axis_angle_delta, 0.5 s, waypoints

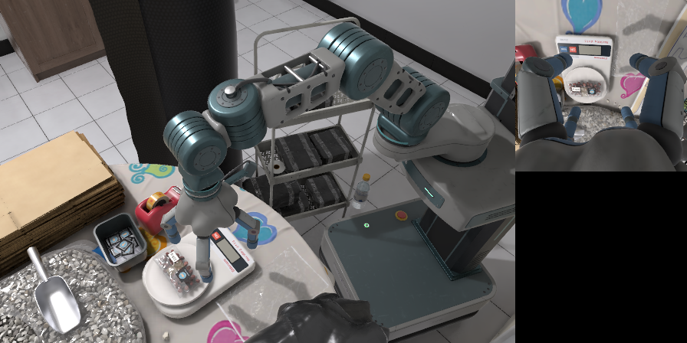R 695 121 168, -1 0 -100, 37 93 0, 128, tips 0 -74 158, 73 0 157, 0 73 157, -74 0 157. Camera 726 522 824, -19 -62 -76, -96 29 -1

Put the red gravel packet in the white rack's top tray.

position: 6.6 -2.7 -6.3; rotation: -0.11 -0.20 -0.97 1.9; gripper: 12.8; thumb: 0.0 0.0 -0.1; index: 0.0 0.0 0.0; middle: 0.0 0.0 0.0; ring: 0.1 0.0 0.0
